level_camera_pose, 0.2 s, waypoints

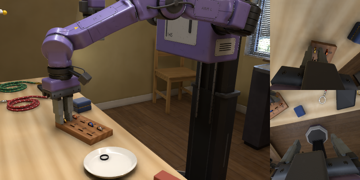R -143 113 956, 0 100 0, -52 0 85, 94. L -201 321 711, 0 100 -1, 66 0 75, 20. Camera 353, 1 31 95, 100 -2 0
R464528489500600500448500585094 L450580428500600499566500575020

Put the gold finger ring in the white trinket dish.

L450580428500600499566501575000
